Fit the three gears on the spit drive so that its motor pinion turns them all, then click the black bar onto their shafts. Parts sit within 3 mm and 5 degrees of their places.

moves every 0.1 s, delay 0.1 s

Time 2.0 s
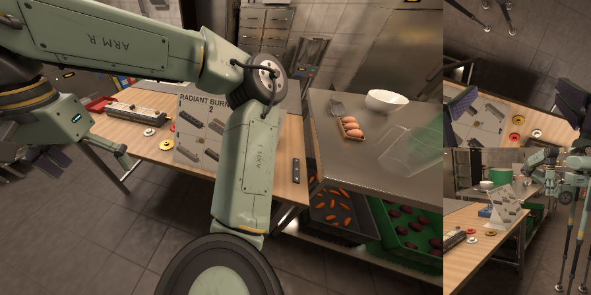C545 R435562295500600500400500496120e515533322

hold
B501501499
B505505497
B510511493
B515517490
B520523486
B524527484
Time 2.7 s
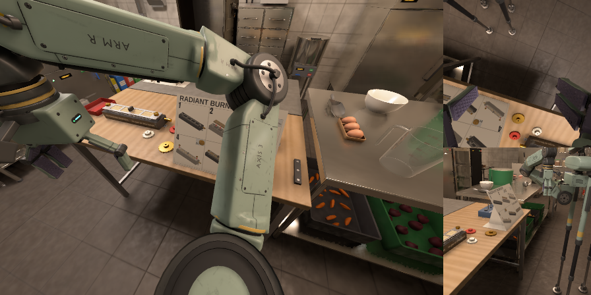C545 R435562295500600500400500496120e514533323

B528531481
B532535479
B535539476
B536541475
B539543473
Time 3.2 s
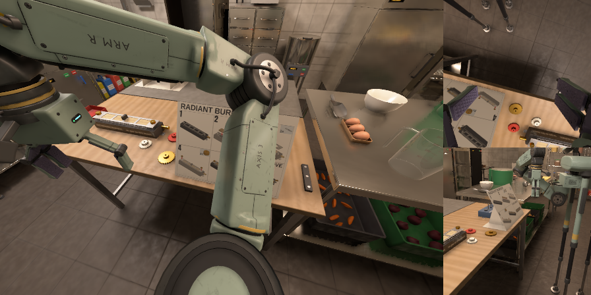C545 R435562295500600500400500496120e514533324

B539542474
B539543474
B539544473
B538542474
B536540475
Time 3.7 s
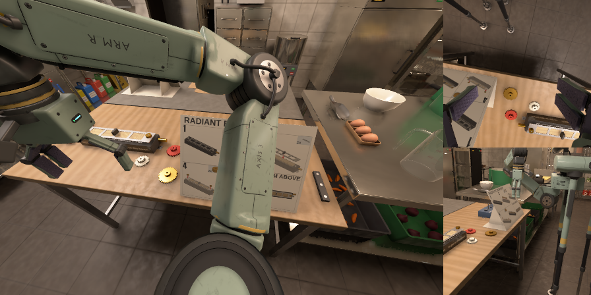C545 R435562295500600500400500496120e515533324

B535538476
B531534479
B527530482
B523526484
B518521487
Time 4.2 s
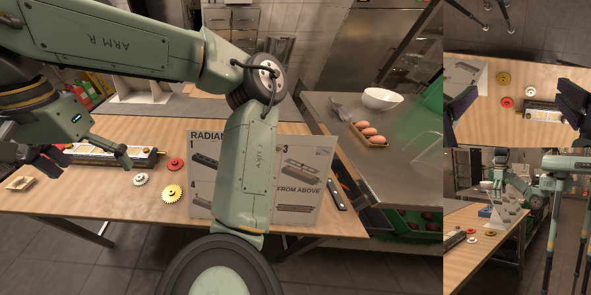C545 R435562295500600500400500496120e515533322

B514515490
B509510494
hold
hold
hold
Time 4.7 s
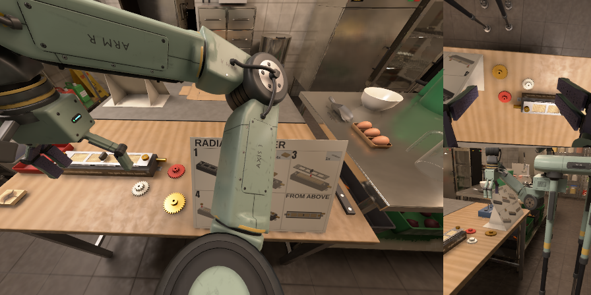C545 R435562295500600500400500496120e515533322

hold
hold
hold
hold
R497501507500507500460
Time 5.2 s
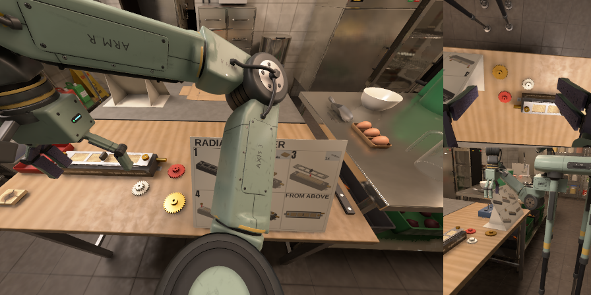C545 R435562295500600500400500496120e515533322

R494503513500514500460
R493504516500518500460
R493504516500518500460e499501501
R493503516500519500460e495506505
R493503515500518500460e496504504
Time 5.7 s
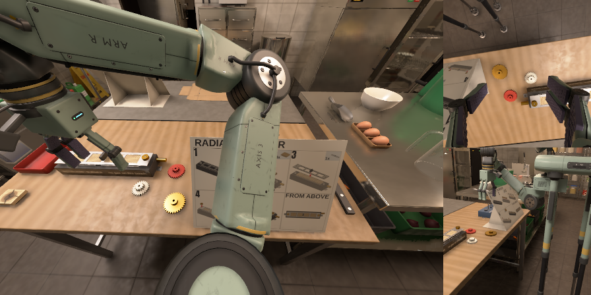C545 R432564302500600500403500525088e515532322

R496502509501512500462e499501501
Re500499499
R500500500
hold
R499500501500501500500
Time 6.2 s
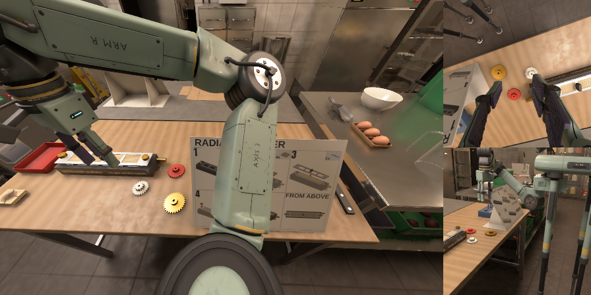C545 R431564304500600500406500535050e514532322

R497502506500506500500
R494503512500513500500e497503503
R493503515500518501500e494508506
R493503515500519501500e495505504
R494504515500519500500
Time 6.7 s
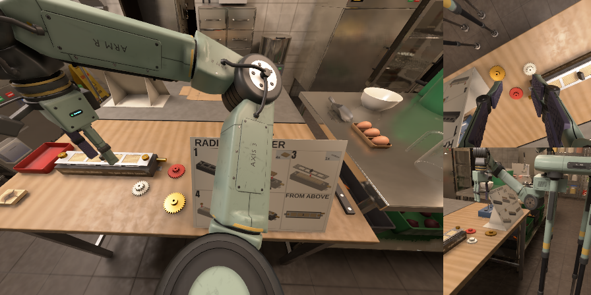C545 R428565309500600500415500553050e513533323

R493503514500519500500
R493503513500519500500e496500501
R494502513500519500500e494507505
R494503513500519500500e495505504
R494503513501519500500
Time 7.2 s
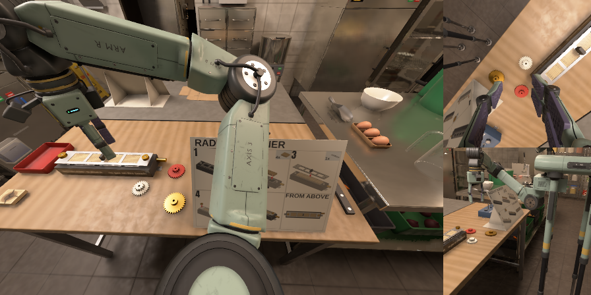C545 R425567316500600499438501578050e511534324

R494503513501519500500
R494503513500519500500e495502502
R493503515500519501500e493509506
R493504515500518500500e493507505
R493503515500518500500
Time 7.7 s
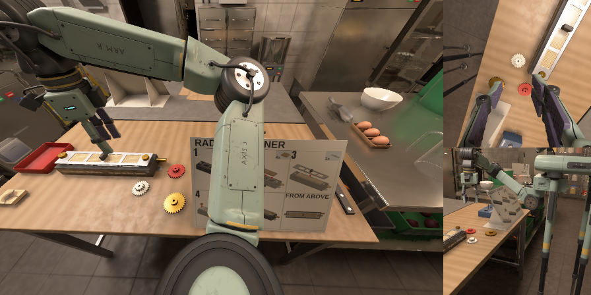C545 R422569323500600500468500595050e508535325

R493503513501516500500
R496502509501510500500
hold
hold
hold
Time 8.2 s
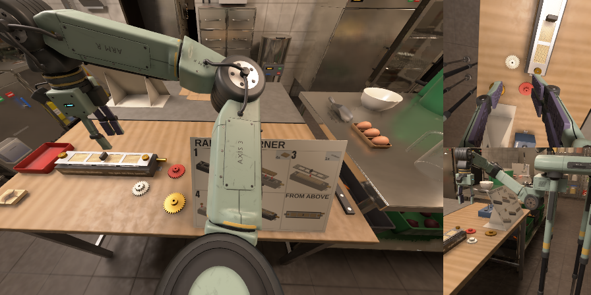C545 R420570328500600500486500599050e506535325

hold
Re503493495
Re505483489
Re505480486
hold
hold
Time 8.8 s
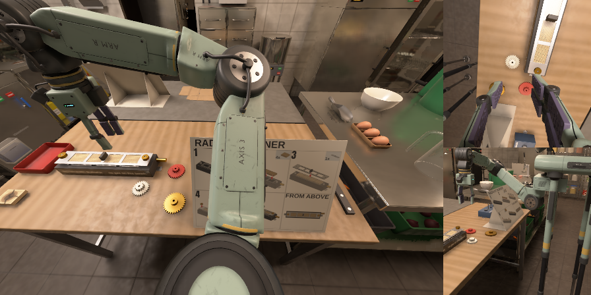C545 R420570328500600500486500599050e507529321

hold
hold
hold
R500511498e501509506
R500523496500501500500e502522514
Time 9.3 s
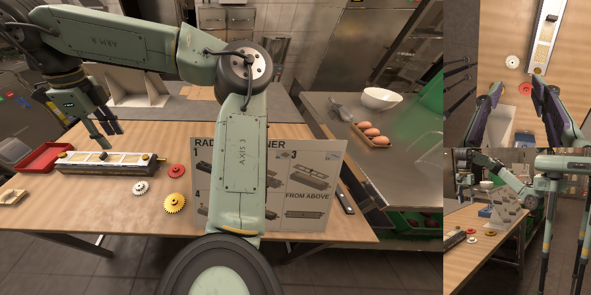C545 R420571328500600500486500599050e508529322

R500537494500502500500e502536521
R500545493500503500500e503535519
R500550491500503500500e505527513
R500549491500503500500e505519508
R500539493
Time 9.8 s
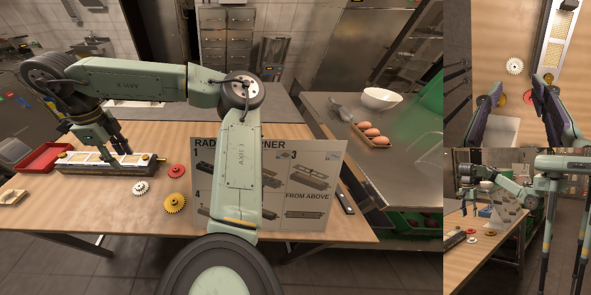C545 R420591324500600500490500599050e509542329

R500527495
R500514498
hold
R500500500500501501500
hold
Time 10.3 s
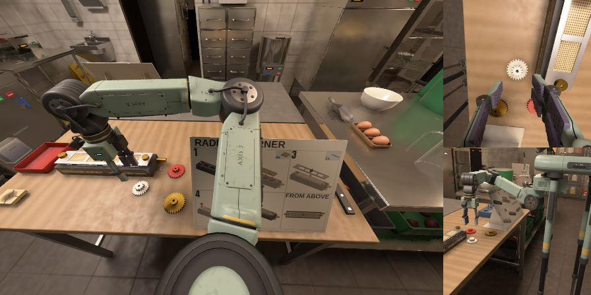C545 R420601323500600500491500600050e509547330

hold
hold
Re501486494
Re501472487
Re501464483
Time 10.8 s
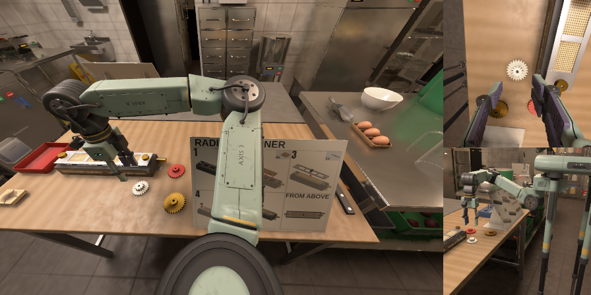C545 R420601323500600500491500600050e510545329

Re500466482
Re499471483
Re499480487
hold
hold
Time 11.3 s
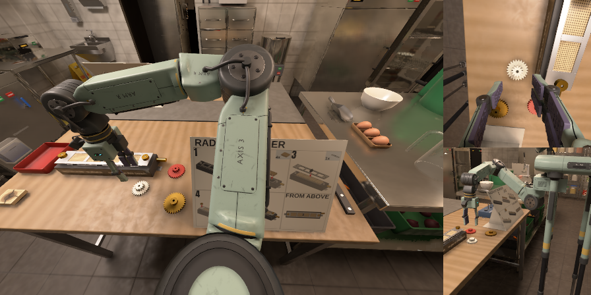C545 R420601323500600500492500600050e510529321

hold
R500502500
R500505500e500509506
R500506500e500514509
R500506500e500514509
hold
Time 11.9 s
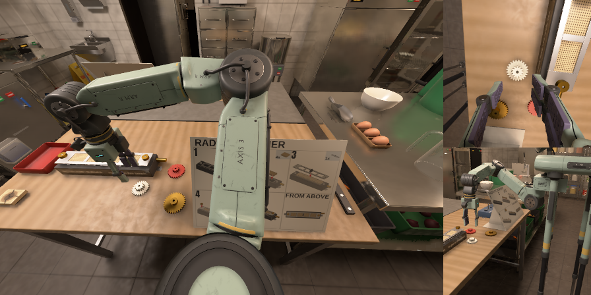C545 R420602323500600500492500600050e510532323

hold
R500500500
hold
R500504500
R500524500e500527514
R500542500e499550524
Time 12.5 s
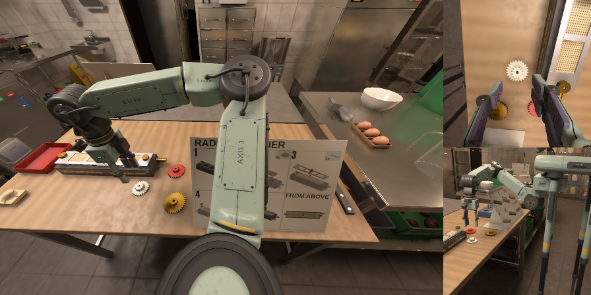C545 R420604323500600500491500600050e510534324

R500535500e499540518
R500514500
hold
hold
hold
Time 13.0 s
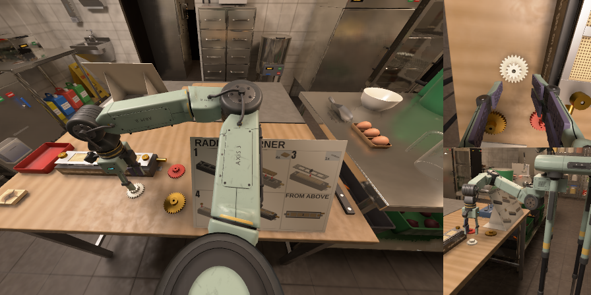C545 R420616323500600500492500600050e510548331

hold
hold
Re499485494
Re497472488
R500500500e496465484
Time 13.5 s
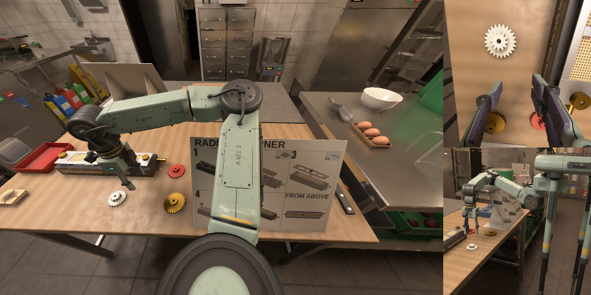C545 R420616323500600500491500600050e510546330

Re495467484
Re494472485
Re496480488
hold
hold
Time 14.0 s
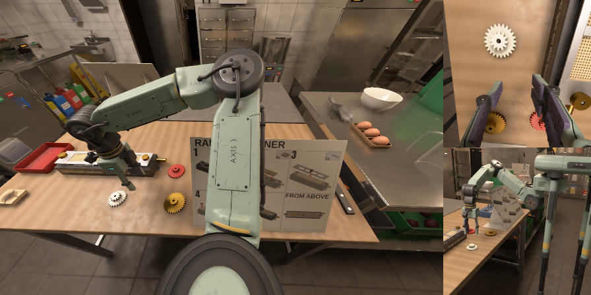C545 R420616323500600500491500600050e507530322

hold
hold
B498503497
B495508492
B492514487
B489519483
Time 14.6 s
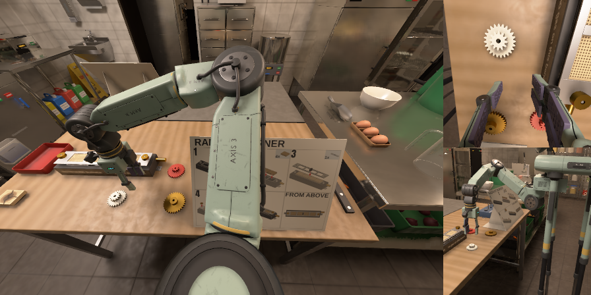C545 R420615323500600500492500600050e507530322

B487523480
B485527475
B483531472
B480534468
B479537466
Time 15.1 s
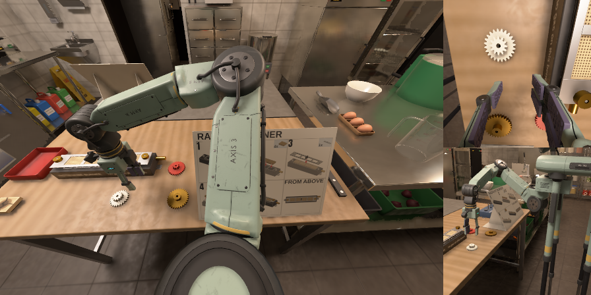C545 R420615323500600500491500600050e507530322

B478541463
B477543461
B475546459
B475546458
B475546458
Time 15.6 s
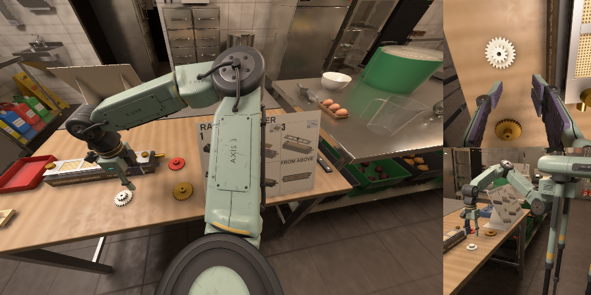C545 R420616323500600500491500600050e507530322

B474547457
B475546458
B475546458
B477543461
B477541463
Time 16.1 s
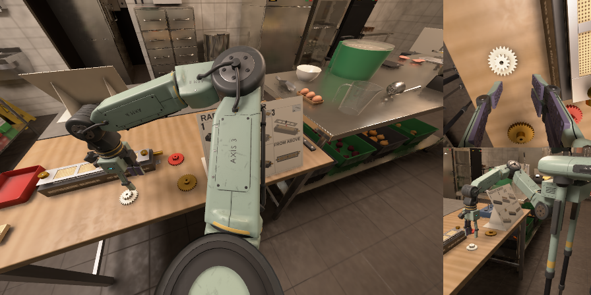C545 R420616323500600500491500600050e507530321

B479538465
B481535468
B483532471
B484528475
B486523479
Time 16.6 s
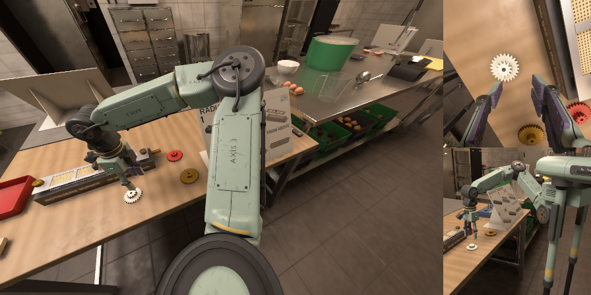C545 R420616323500600500491500600050e507530321

B489518483
B493513487
B495509492
hold
hold
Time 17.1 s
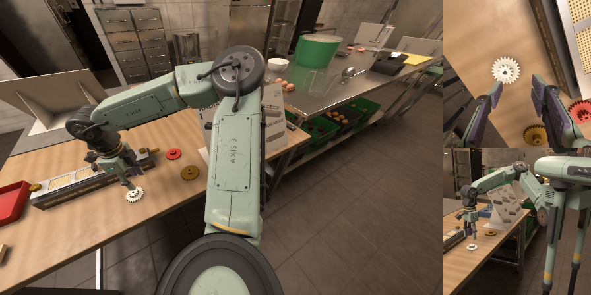C545 R420616323500600500491500600050e507530322

hold
hold
hold
R496501491500502500500e497506504
R493505483500504500500e494513509
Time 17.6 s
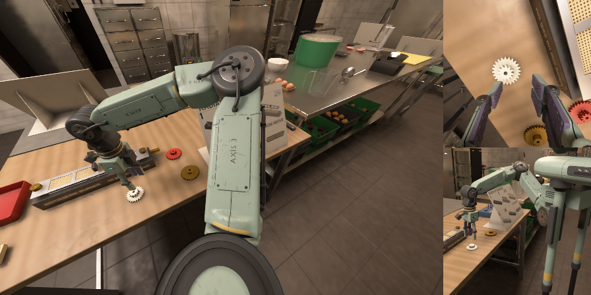C545 R420616323500600500491500600050e507530322

R492515483500506500500e493524515
R494524489500506500500e494534519
R498524495500504500500e497535517
R499519498e500532514
R500509499
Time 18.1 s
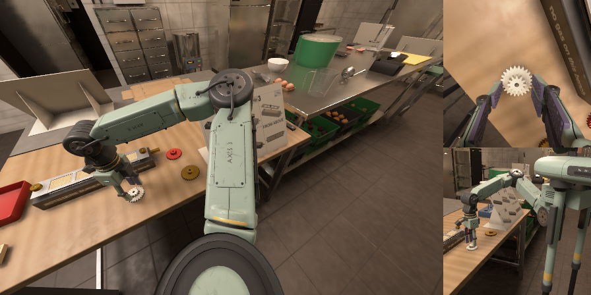C545 R417624316500600500500500600050e505546330

R500504500500500500500
hold
R500500500500500500465
hold
hold
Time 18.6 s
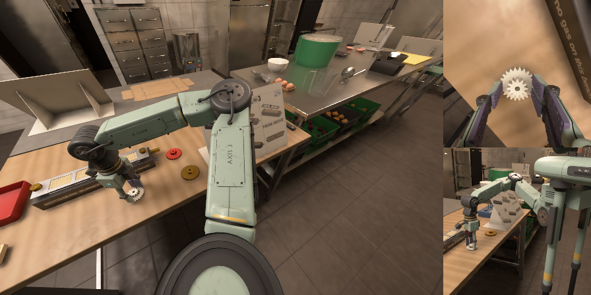C545 R417626316500600500500500600049e505547331

hold
hold
hold
hold
hold
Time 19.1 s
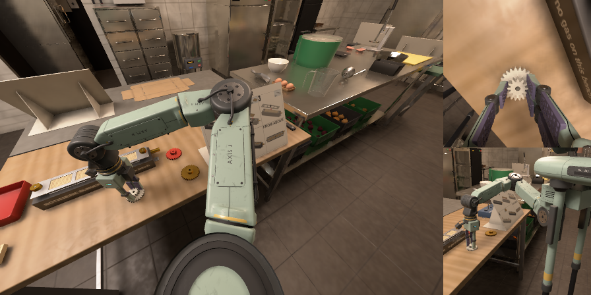C545 R417626316500600500500500600031e505547331

hold
hold
R499497502
R498484511501498499500
R496461523501494499500
